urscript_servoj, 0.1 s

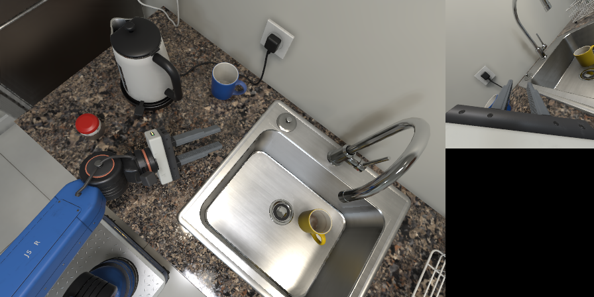R joints -14 -14 121 -98 40 -23, 889 -94 1026, 89 -43 -14, -38 -53 -76, 40. Camera 691 -197 1619, 30 11 -95, 63 -77 11
servoj([-0.2486, -0.2407, 2.1093, -1.7082, 0.7000, -0.3982])
rq_move(176)

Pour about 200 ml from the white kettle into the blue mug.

servoj([-0.2984, -0.2676, 2.1197, -1.7019, 0.6480, -0.2720])
